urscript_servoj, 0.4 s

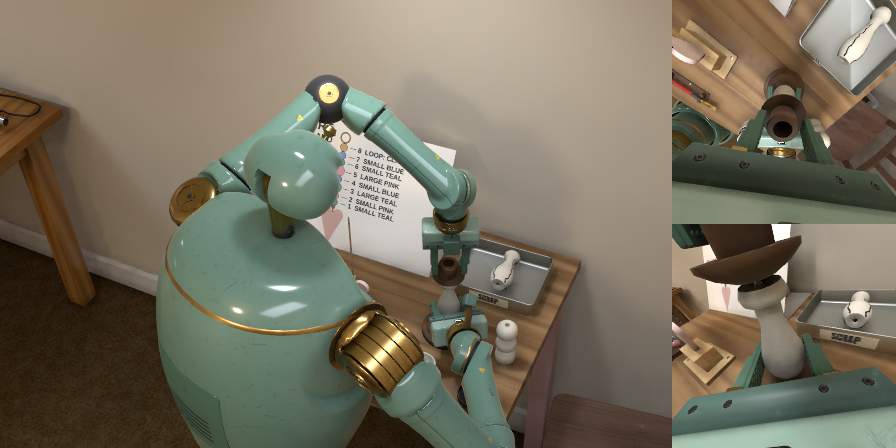R joints 28 34 -55 104 -133 16 -22, 473 -9 792, 51 81 -29, 84 -54 0, 50. L joints 125 0 -125 90 138 -69 140, 468 -17 914, 0 1 -100, 73 -68 -1, 48. Torso joints 271. Base. Camera -534 -963 2290, 45 59 -67, 75 -65 -7
servoj([0.4880, 0.5928, -0.9681, 1.8200, -2.3223, 0.2768, -0.3867]) # right
rq_move(140) # right
servoj([2.1789, -0.0053, -2.1880, 1.5743, 2.4085, -1.1983, 2.4472]) # left
rq_move(143) # left
set_torso([0.271])
set_base([0.000, 0.000, 0.0000])

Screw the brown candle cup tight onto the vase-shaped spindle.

servoj([0.4895, 0.5931, -0.9715, 1.8159, -2.3186, 0.2772, -0.3866]) # right
rq_move(163) # right
servoj([2.1752, -0.0054, -2.1862, 1.5695, 2.4085, -1.2026, 2.4383]) # left
rq_move(255) # left
set_base([0.000, 0.000, -0.0006])
